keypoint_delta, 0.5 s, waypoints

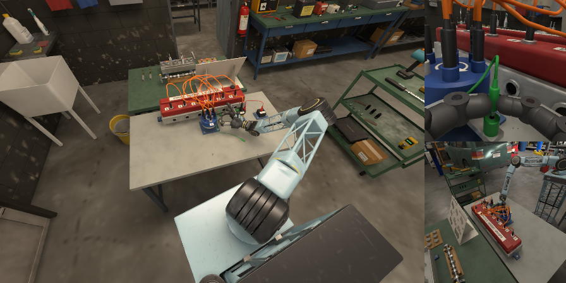R 64 890 886, -87 5 50, 50 -2 87, 4, tips 0 -16 158, 30 113 166, 0 11 161, -30 112 167. Base. Camera 979, 0 81 59, 100 0 0

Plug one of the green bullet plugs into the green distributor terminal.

R500491500503496504498497496t500510494i500497502m500484491r500505496 B500500500
